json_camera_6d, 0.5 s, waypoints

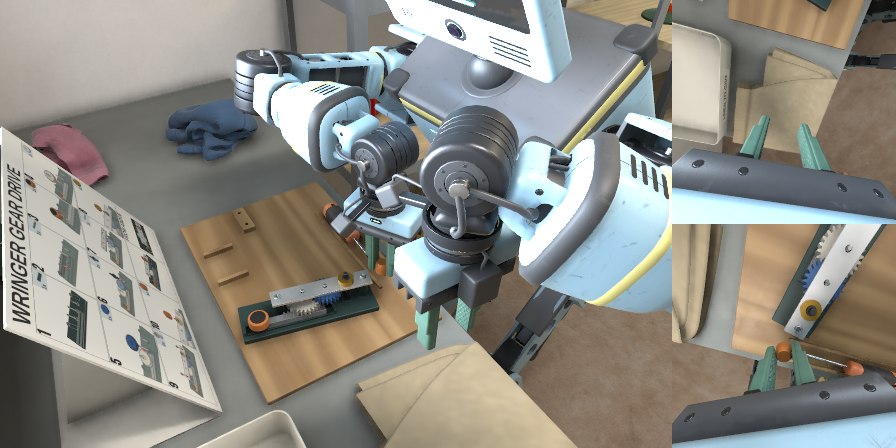R 75 64 840, 4 77 63, -85 -31 43, 21. L 118 109 558, 4 77 64, 88 -33 35, 40. Base. Camera 1466, -4 -77 -64
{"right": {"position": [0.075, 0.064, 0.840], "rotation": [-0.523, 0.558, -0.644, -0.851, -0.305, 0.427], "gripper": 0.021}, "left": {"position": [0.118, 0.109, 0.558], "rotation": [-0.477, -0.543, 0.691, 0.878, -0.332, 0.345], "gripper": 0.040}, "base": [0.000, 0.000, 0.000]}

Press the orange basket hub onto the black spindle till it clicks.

{"right": {"position": [0.014, 0.061, 0.818], "rotation": [-0.527, 0.556, -0.642, -0.848, -0.306, 0.432], "gripper": 0.000}, "left": {"position": [0.118, 0.109, 0.558], "rotation": [-0.476, -0.545, 0.690, 0.879, -0.329, 0.346], "gripper": 0.040}, "base": [0.000, 0.000, 0.000]}
